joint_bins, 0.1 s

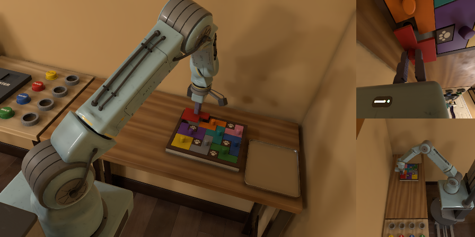R joints 33 49 20 94 -35 48 -98, 584 -191 63, 1 1 -100, -99 12 -1, 14. Torso joints 525. Base. Camera -249 -307 726, 74 16 -65, 28 -96 7

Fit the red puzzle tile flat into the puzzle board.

129 128 128 129 128 127 128 17 128 128 128 128
